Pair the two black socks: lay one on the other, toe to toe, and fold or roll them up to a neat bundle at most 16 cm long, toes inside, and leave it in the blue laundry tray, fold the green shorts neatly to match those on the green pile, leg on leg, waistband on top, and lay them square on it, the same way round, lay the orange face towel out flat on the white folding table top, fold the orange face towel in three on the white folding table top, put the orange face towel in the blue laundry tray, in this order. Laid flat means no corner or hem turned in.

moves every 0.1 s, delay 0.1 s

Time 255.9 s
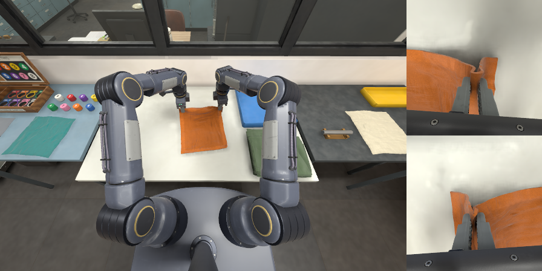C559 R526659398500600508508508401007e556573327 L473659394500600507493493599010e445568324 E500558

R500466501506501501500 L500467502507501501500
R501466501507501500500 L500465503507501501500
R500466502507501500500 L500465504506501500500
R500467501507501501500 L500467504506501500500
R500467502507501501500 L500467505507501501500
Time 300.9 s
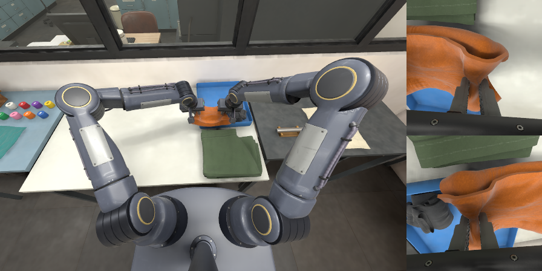C558 R531651382487592538401488495013e572551306 L496651382519591537402518506014e420578324 E500558

R513498530503499500500 L513498528503500500500
R513499530504499500500 L513498529504499500500e518513513
R514499531505499500500 L514499530504499500500e519515513
R514499531504499500500 L514499530504499499500e521513512
R514498532504499500500 L514498530505499499500e522513511
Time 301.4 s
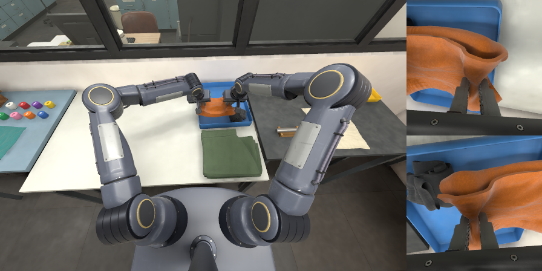C559 R539651400487589543401489492013e575559313 L504651399518589543402518506014e430584330 E500558

R514499532505499500500 L514498530505499500500
R512499531505499500500 L513499529504499500500
R512499530504499499500 L512499529504499500500
R510499528504499499500 L510499527504499500500
R509499527504499500500 L509499525504500499500
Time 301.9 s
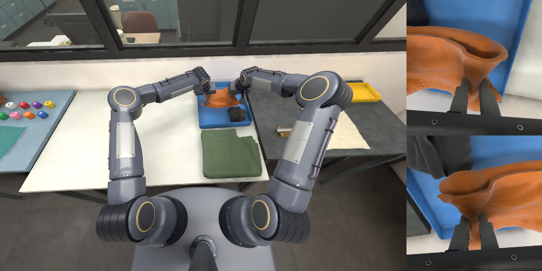C559 R546651416487587548401490490013e577569320 L510651414518586549402517505014e442591334 E500558

R508499525504499500500 L507499524504500499500
R506500523504499500500 L505501523504499500500
R504504521 L504505520504499500500
R503510519503500500500 L504509518503500499500
R502515518503500500500 L503514517503500499500
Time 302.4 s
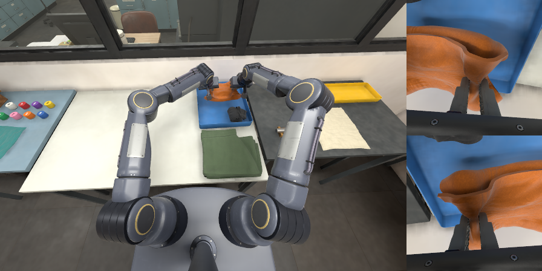C559 R550654430486583553401491489013e576579326 L514654428518582554402518506014e452598336 E500558

R502516516503499500500 L502516516
R502517514 L501517514503500500500
R501515512502500500500 L501515511
R500509507 L500509506
hold
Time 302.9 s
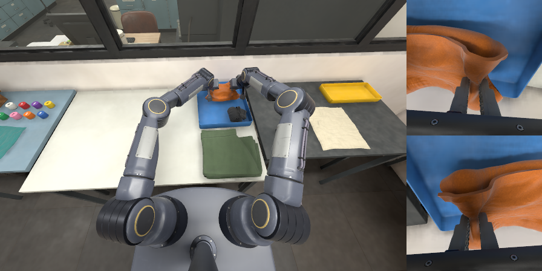C559 R551662437486582556401491488013e574590331 L515662435519580557402518506014e460606337 E500558

R499498498
hold
hold
hold
L498499498
R498498499
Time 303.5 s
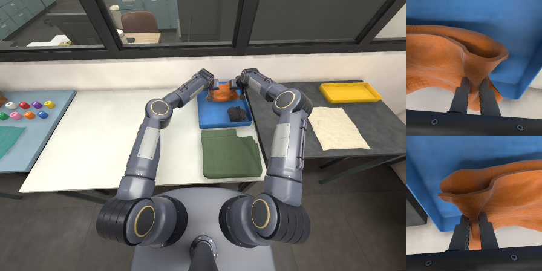C559 R551662437486582556401491488013e574589331 L515662435519580557402518506014e460606337 E500558

hold
hold
hold
hold
R499503498 L498503498
R498508498 L498508498
